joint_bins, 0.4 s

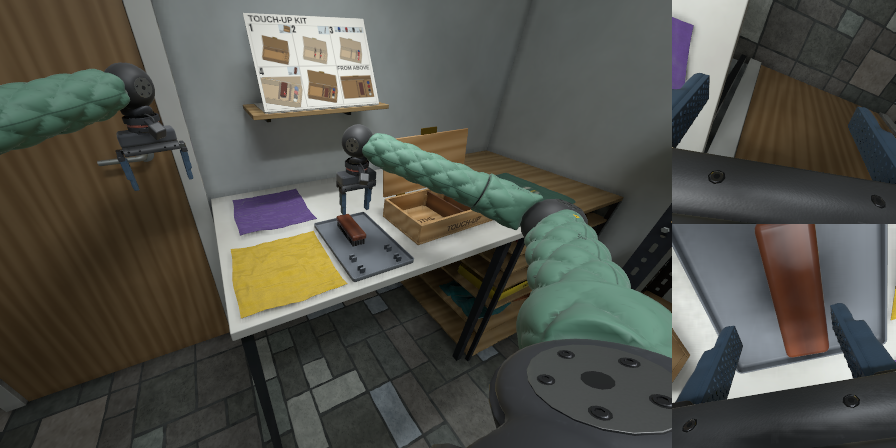R joints 58 70 -47 104 82 -104 42, 715 -536 102, -1 0 -100, 21 98 0, 71. L joints 101 14 -88 71 98 -97 57, 904 -65 247, 0 0 -100, 0 100 0, 110. Torso joints 541. Base. Head -35 32. Camera 137 -56 521, 69 -48 -54, -57 -82 0

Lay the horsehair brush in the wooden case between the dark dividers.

126 125 126 128 125 130 131 165 128 128 128 128 128 128 128 255 128 128 128 128 128 128
